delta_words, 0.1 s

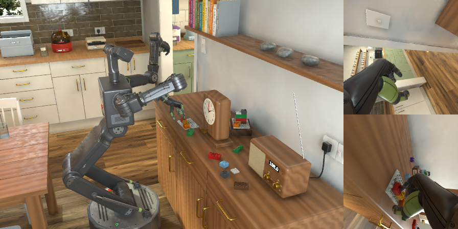R 33 851 1817, 20 79 -58, 94 0 33, 27, tips 15 18 124, 14 76 124, 6 43 74, -10 40 65, -21 39 59. L -79 583 2434, -26 79 55, -91 0 -42, 26, tips 15 -18 124, 15 -75 126, 7 -43 74, -10 -40 66, -22 -39 59. Base. Camera 888, -1 41 91, 100 2 0

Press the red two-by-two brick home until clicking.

R down 5 near 3 tipleft 2 close 1t500500500i502499501m500500500r500500500l500500500 L right 1 tipaway 0 close 1t500500500i500500500m500500500r500500500l500500500 B500500500
